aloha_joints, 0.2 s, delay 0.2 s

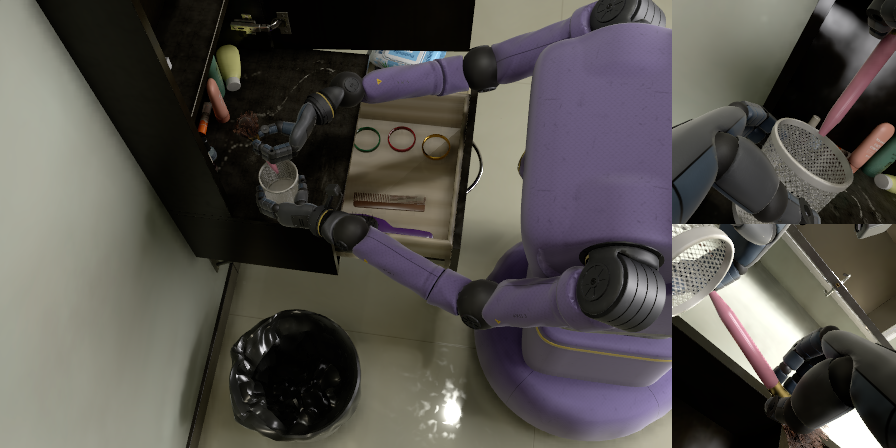R joints 59 7 -31 69 -86 25 25, 768 -26 432, 97 22 7, -22 97 4, 12, tips 17 27 105, 26 55 106, 7 55 106. L joints 47 -5 -26 61 4 -19 84, 742 -5 280, 45 -83 -34, -88 -48 0, 72, tips 16 4 106, 26 -84 107, 7 -84 107. Torso joints 180. Camera 385 717 1755, 14 -40 -91, -98 -17 -8
[0.827, -0.086, -0.447, 1.069, 0.070, -0.331, 1.460, 0.88, 0.016, 0.004, 0.106, 0.026, -0.084, 0.107, 0.007, -0.084, 0.107, 1.032, 0.115, -0.532, 1.198, -1.494, 0.442, 0.443, 0.15, 0.017, 0.027, 0.105, 0.026, 0.055, 0.106, 0.007, 0.055, 0.106, 0.180]

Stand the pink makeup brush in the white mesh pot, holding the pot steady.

[0.826, -0.086, -0.447, 1.068, 0.068, -0.329, 1.459, 0.70, 0.017, -0.014, 0.107, 0.026, -0.071, 0.107, 0.007, -0.078, 0.107, 0.953, 0.089, -0.472, 1.170, -1.413, 0.453, 0.294, 0.00, 0.017, 0.038, 0.102, 0.026, 0.047, 0.103, 0.007, 0.050, 0.105, 0.180]
